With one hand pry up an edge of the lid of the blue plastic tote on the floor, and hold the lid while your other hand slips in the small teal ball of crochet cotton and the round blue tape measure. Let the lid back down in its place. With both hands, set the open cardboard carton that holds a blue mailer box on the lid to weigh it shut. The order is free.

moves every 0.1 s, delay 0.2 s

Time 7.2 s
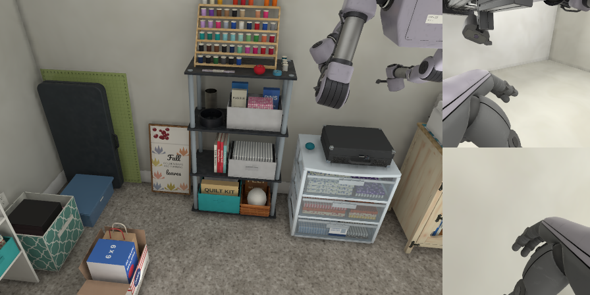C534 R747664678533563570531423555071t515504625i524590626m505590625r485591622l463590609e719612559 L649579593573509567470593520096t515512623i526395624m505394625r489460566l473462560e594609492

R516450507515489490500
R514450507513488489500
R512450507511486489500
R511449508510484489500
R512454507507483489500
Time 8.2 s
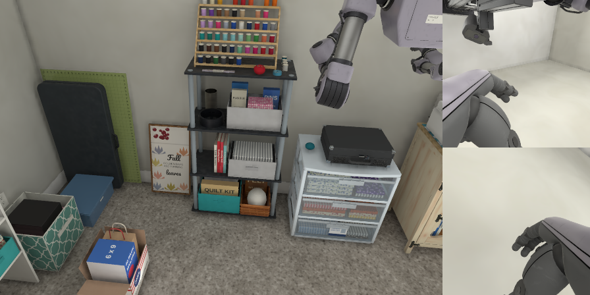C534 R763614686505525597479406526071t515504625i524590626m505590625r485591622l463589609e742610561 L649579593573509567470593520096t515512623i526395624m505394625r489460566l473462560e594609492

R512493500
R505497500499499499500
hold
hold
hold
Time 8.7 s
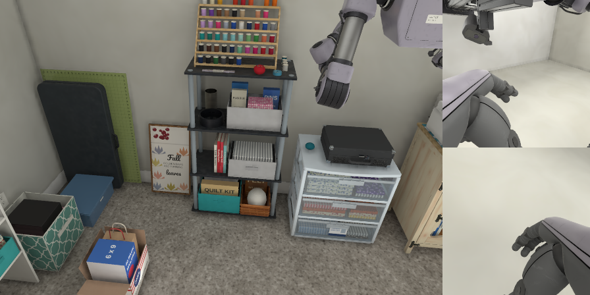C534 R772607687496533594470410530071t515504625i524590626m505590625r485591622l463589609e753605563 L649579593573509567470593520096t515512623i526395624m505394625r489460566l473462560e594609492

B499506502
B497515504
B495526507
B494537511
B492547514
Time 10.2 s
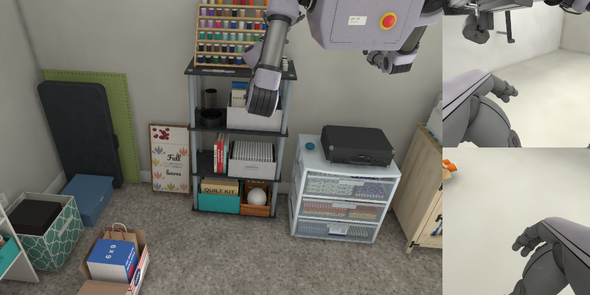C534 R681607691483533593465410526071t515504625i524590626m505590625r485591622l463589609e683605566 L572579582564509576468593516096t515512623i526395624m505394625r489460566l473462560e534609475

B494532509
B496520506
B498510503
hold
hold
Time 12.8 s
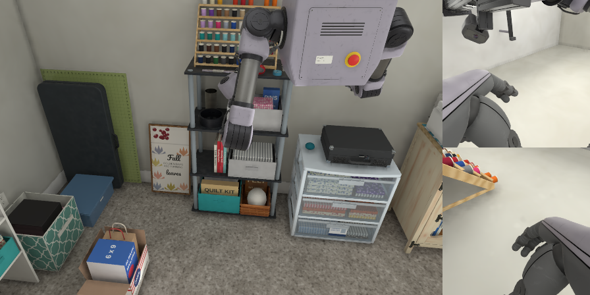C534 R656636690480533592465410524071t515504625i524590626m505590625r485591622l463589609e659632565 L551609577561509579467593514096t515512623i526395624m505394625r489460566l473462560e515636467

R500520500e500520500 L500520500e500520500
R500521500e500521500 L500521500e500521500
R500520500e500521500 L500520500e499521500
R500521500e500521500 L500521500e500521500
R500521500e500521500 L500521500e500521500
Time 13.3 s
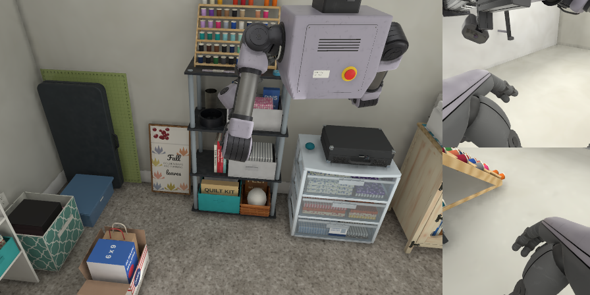C534 R656647690480533592465410525071t515504625i524590626m505590625r485591622l463589609e659643565 L551619577561509579467593514096t515512623i526395624m505394625r489460566l473462560e515647467

R500521500e500521500 L500520500e500521500
R500519500e500521500 L500519500e499521500
R500521500e500521500 L500521500e500521500
R500521500e500521500 L500521500e500521500
R500521500e500521500 L500521500e500521500
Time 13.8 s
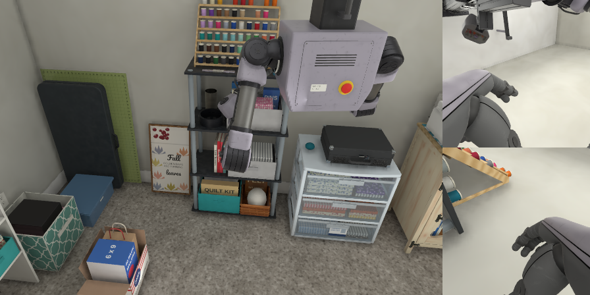C534 R656659690480533592465410525071t515504625i524590626m505590625r485591622l463589609e659655565 L551631577561509579467593514096t515512623i526395624m505394625r489460566l473462560e515658467

R500522500e500521500 L500522500e500521500
R500519500e500520500 L500520500e500520500
R500519500e500520500 L500520500e500520500
R500520500e500520500 L500519500e500520500
R500520500e500521500 L500520500e500520500
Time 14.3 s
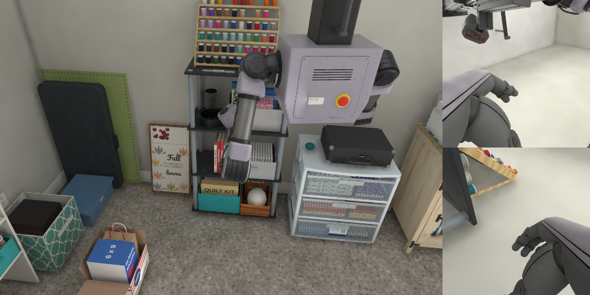C534 R656670690480533592465410524071t515504625i524590626m505590625r485591622l463589609e659666565 L551642577561509579467593514096t515512623i526395624m505394625r489460566l473462560e515670467

R500520500e500520500 L500520500e500520500
R500521500e500521500 L500521500e500521500
R500521500e500521500 L500521500e500521500
R500520500e500521500 L500520500e500521500
R500521500e500521500 L500521500e500521500
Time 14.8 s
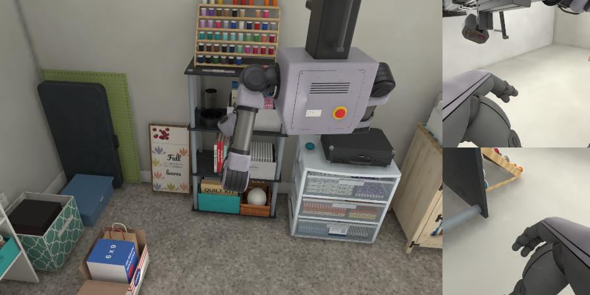C534 R656681690480533592465410525071t515504625i524590626m505590625r485591622l463589609e659677565 L551653577561509579467593514096t515512623i526395624m505394625r489460566l473462560e515680467

R500520500e500521500 L500520500e499521500
R500517500e501521499 L500517500e498521500
R500513500e501520499 L500513500e497519501
R500510500e501514499 L500510500e498513500
R500506500e500507500 L500506500e500507500
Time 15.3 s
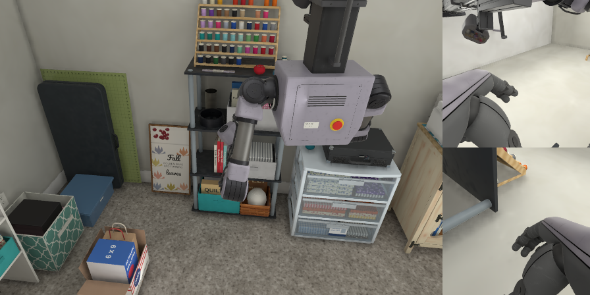C534 R656691690480533592465410525071t515504625i524590626m505590625r485591622l463589609e659688564 L551663577561509579467593514096t515512623i526395624m505394625r489460566l473462560e515692467

hold
hold
R500501500 L501500502500501500500
R496505499497497499500 L507497512502505502500t500497501i500503501m500504500
R491508498493494499500 L515492524505509505500t500493501i499507501m500507500
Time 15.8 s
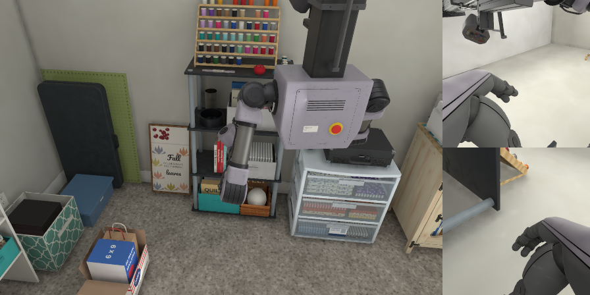C534 R656693690480533592465410525071t515504625i524590626m505590625r485591622l463589609e659692564 L551665577561509579467593514096t515512623i526395624m505394625r489460566l473462560e514696467

R488512498489491498500 L521485535506514507500t500490501i499510501m500510500
R486518496486490497500 L524478541506518508500t500489501i499510500m500511500
R487525492483491496500 L523472544504520510500t500489500i499510500m500511500
R489529490482493496500 L521469542502520512500t500498500i500499500m500501500
R490533486482494496500 L518465541499519515500t500489500i500504500m500505500r500500499l500500499
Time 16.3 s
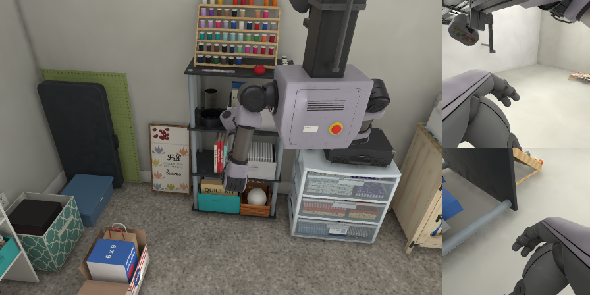C534 R650701688470550582457417535071t515504625i524590626m505590625r485591622l463589609e662691565 L561658592577510563463588531080t515501625i525406626m505406625r489460566l473462560e516707497

R491534485482495495500 L516462542497516517500t500499500i500501500m500502500r500499500l500501500
R492533485483497494500 L512463543495511518500t500496500m500505500r500499500l500500501
R492534484484499494500 L511464544494508519500i500504500m500503500r500500501l500500501
R491534482484500494500 L509464546493505521500t500490500m500505500r500500499l500499499
R489532483484501494500 L508467548492501521500t501476498i499511500m500511499r500500497l500500497
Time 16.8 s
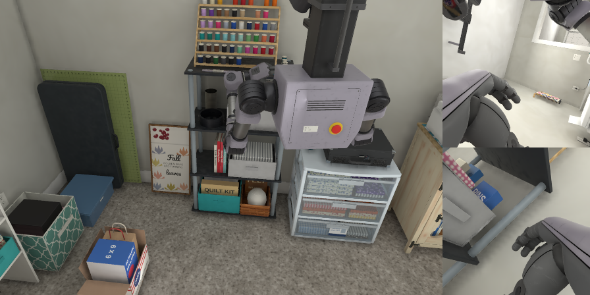C534 R645719680471576559447436556071t515504625i524590626m505590625r485591622l463589609e665692562 L570640614585537538449576540068t515494625i524410626m505412625r489459566l473463560e519698550

R490531485484502494500 L508472549491497521500t500501500i500500499m500501500r500501500l500500499
R490533484483503494500 L510475551490495522500i500499500m500497500r500500501l500500501
R493530486484504495500 L510483550490494523500r500500502
R495530486483505495500 L511490550490493525500
R498529488483507494500 L511500544490493526500
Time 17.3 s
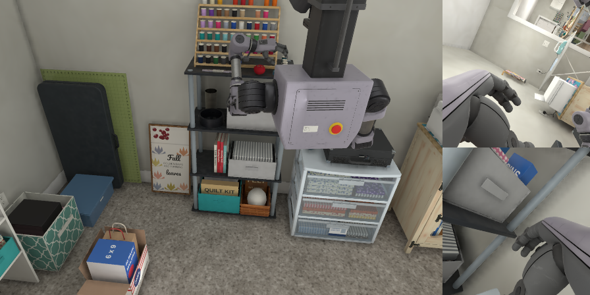C534 R640737670483592534444462573071t515504625i524590626m505590625r485591622l463589609e664694559 L575626640563573528422557527060t515490625i524414625m505415625r489460566l473462559e524667584

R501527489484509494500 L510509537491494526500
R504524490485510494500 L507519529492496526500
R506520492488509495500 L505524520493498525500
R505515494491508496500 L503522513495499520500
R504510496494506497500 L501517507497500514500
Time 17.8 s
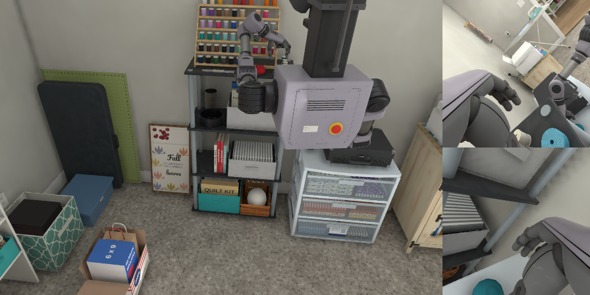C534 R641752663496600508454491588071t515504625i524590626m505590625r485591622l463589609e662694560 L578631660519597515402517512064t515493625i524414626m505414625r489460566l473462560e531635596

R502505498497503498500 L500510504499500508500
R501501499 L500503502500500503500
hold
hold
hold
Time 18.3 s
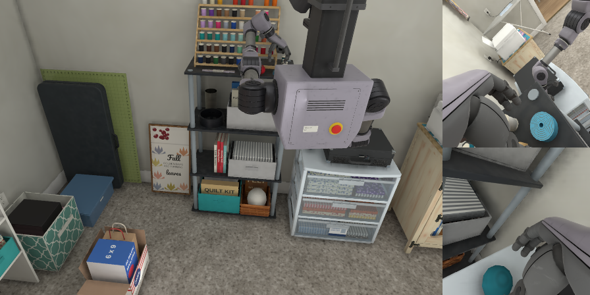C534 R643756661500600500460500592071t515504625i524590626m505590625r485591622l463589609e661693562 L577637662501599510401500511064t515493625i524414626m505414625r489460566l473462560e535624597

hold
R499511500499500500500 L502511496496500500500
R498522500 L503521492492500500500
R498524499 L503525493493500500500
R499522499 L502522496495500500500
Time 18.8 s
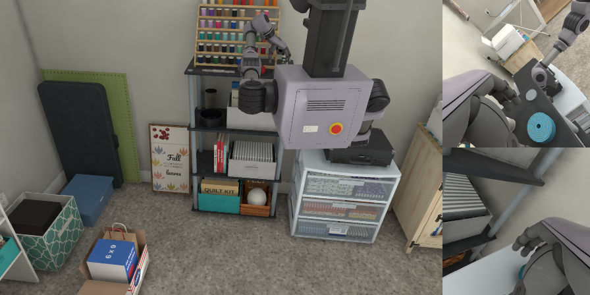C534 R643759661500600499460501592071t515504625i524590626m505590625r485591622l463589609e661693562 L578640661501600506401500511064t515493625i524414626m505414625r489460566l473462560e536625597

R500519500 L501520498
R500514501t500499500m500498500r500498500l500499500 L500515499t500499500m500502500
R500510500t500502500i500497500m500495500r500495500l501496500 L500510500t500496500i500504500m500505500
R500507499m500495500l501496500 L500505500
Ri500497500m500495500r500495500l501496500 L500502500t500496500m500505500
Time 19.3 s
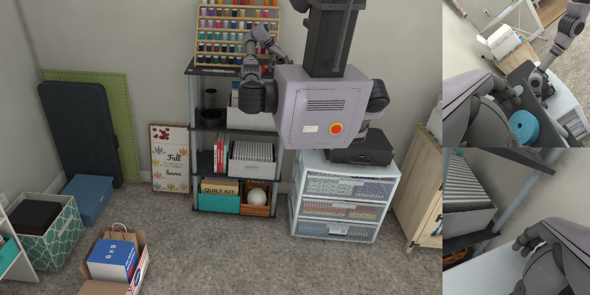C534 R642769661500600500460500592071t515504625i524590626m505589625r485590622l463588609e658691566 L579650659501600500401501511063t515492625i524414626m505414625r489460566l473462560e536633596

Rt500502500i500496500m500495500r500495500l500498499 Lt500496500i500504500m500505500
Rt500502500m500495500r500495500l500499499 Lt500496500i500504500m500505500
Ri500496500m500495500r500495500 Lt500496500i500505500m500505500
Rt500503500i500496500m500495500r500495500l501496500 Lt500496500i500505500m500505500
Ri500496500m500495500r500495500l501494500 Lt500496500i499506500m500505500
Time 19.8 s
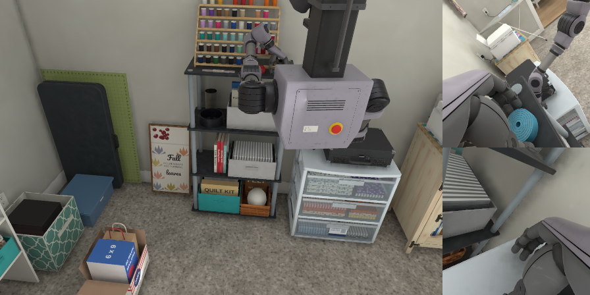C534 R643770662501600501460499592061t515507625i524584626m505581625r486582622l464586609e658691566 L579651659501600500401501511049t515486625i523421626m505423625r489460566l473462560e536634596

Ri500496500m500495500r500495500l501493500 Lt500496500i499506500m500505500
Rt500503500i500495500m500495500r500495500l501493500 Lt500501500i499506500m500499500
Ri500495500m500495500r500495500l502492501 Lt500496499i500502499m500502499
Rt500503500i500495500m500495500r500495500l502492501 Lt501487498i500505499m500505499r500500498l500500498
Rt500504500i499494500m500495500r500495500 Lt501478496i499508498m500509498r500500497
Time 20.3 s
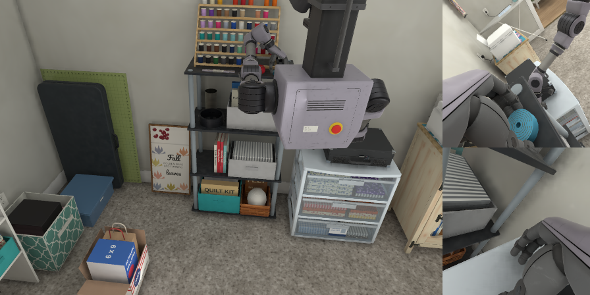C534 R642770662500600501460499592052t515509625i523579626m505574625r487575622l465582609e658691567 L579651659501600500401501511043t515485625i523427626m505427626r489460566l473462560e536634596

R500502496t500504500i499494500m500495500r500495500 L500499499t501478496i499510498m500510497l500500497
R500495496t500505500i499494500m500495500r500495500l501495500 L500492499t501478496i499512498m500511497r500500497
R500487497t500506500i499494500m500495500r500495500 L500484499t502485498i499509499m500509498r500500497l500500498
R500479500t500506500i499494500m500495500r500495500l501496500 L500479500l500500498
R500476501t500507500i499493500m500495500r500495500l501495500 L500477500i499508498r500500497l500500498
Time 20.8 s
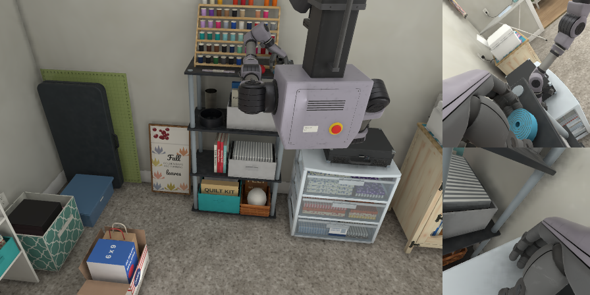C534 R642768661500600500460500592037t515516625i522569626m505566625r487567622l466574609e658692566 L579649659501600500401501511040t514482624i523427626m505427625r489460562l473462556e536633596

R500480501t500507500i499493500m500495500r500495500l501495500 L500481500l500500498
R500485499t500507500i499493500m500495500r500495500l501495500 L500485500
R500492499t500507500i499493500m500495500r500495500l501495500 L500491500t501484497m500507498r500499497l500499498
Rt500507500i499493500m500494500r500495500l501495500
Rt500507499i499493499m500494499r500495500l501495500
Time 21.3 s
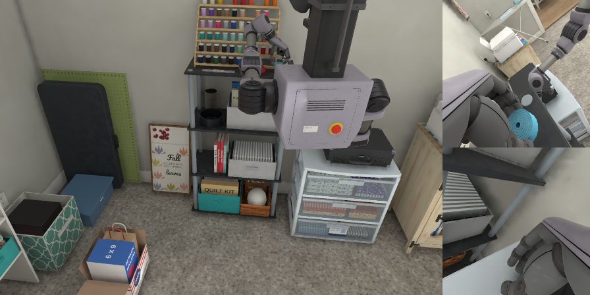C534 R642758661500600500460500592018t515525625i521559626m505558626r488559622l468567609e661693562 L579639659501600500401501511040t515483625i523428625m505428626r489460559l473462554e536624597

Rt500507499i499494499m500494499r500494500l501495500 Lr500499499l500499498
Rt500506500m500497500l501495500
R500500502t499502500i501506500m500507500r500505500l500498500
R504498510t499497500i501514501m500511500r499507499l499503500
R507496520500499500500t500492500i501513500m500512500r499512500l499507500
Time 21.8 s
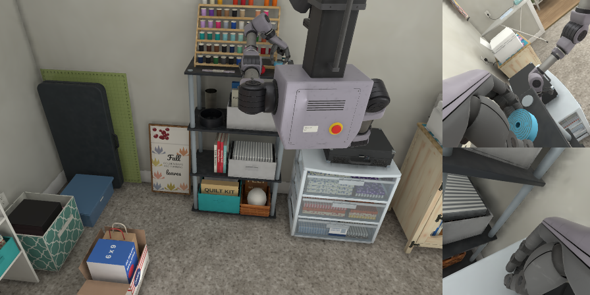C534 R642758661500600499460500592001t516535624i521551625m505551625r489552622l469560609e661693562 L579639659501600500401501511040t515483624i523428625m505428626r488458556l472461551e536623597

R510495527t500490500i501513500m500512501r499513500l499507500
R510495527t500489500i501511499m500512500r499513500l498508500
R509496524t500489500i501512500m500512500r499513500l498510500
R507497519t500488500i501512500m500512500r499511500l497512500
R504498511501500499500t500488500i501511500m500512500r499512500l497513500
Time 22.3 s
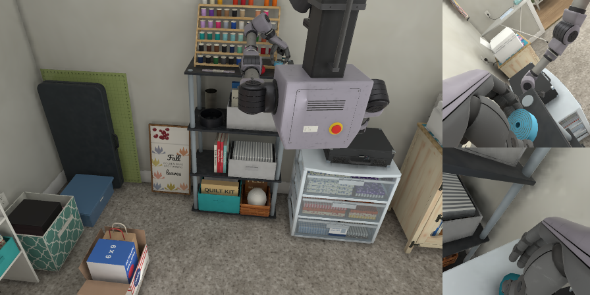C534 R647756672500600499459501591030t515524624i523570625m505570625r487570621l467568609e660684574 L579639659501600500401501511040t515483624i523428625m505428626r488458556l472461551e536623597

Rt500488500i501511500m500511500r499511500l497513500
R500501499t500488500i501511500m500511500r499512500
Rm500508500
Rl499503499
hold
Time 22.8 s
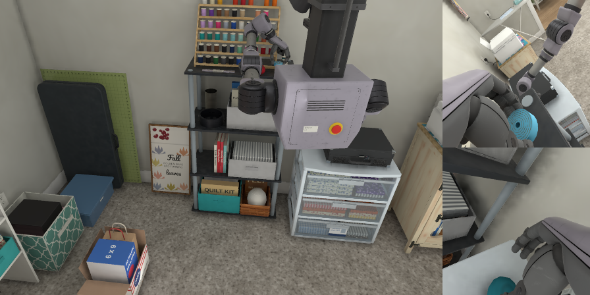C534 R648755676500600500459500591066t515506625i524588625m505587625r486588622l463587610e659676582 L579639659501600500401501511040t515483624i523428625m505428626r488458556l472461551e536623597

L501500499500499498500
R500497499499499501500 L506498496499498492500
R500494499499499502500 L510497492499497485500
R501492499500499502500 L511497486498496479500
R501492498499498502500 L509499478496496475500t502482497m500509497r500499500l500499500
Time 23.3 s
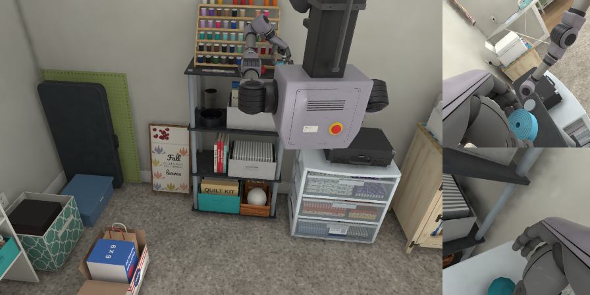C534 R648754676500600499459500591072t515503625i524590625m505590625r485590622l463590609e659676582 L581638658509600500401509509040t515483624i523428625m505428626r488458556l472461551e536626597

R500491497499497503500 L503504467494496473500t503480496i499509498m500510496
R500490497499497504500 L496510459493497474500t503478495i499510498m500511496
R500490495498497503500 L491517454493498479500
R499488495498497503500 L488524453493499485500
R498487495499496504500 L488529454494499490500t501478496
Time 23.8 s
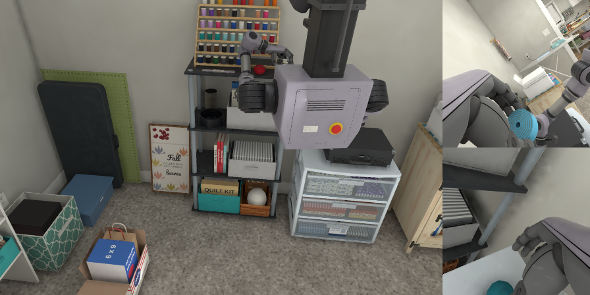C534 R648749675494600498455499589072t515503625i524590625m505590625r485590622l463590609e661678580 L584639642551586495414551500040t516483624i523428625m505428625r488457556l472460551e533657590

R497488493499495504500 L489532457495499493500
R496490491499495504500 L490536459495498496500
R494494490500496504500 L491537462495498499500
R492499492502497501500 L493540463496497501500
R492504493503499499500 L494542465497496503500
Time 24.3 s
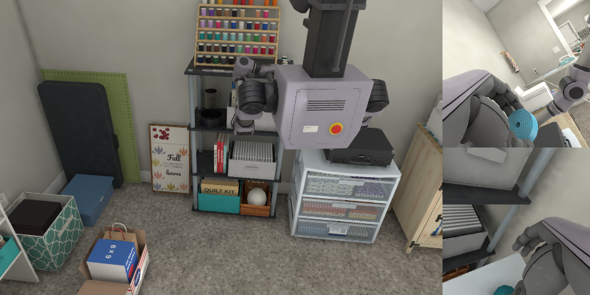C534 R646743671488599495448498585072t515503625i524590625m505590625r485590622l463590609e664680577 L579655618563577490423563492040t515483625i523428625m505428625r488457556l472460551e529685570

R494506497504500496500 L495544468498496504500
R497505501504500495500 L495545472498496505500
R500502504504500494500 L495546475498495507500
R502499504504500493500 L496547477499495508500
R504498504504500493500 L496548479500495508500
